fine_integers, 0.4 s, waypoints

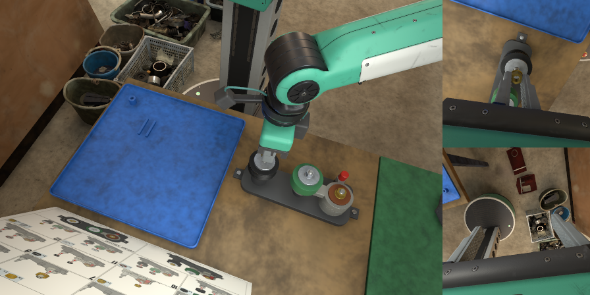R 398 -380 1161, 0 0 -100, 0 -100 0, 110. L 502 280 971, 0 0 -100, -97 -23 0, 16. Camera 822 317 1472, -48 -20 -85, -44 89 4
39811,-37994,116101,-31376,-5,54,11000,50181,28047,97082,-24616,19507,104,1601

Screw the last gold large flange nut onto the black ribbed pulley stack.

39765,-38085,116075,-31405,14,36,11000,50230,28041,95643,-24474,19684,88,0
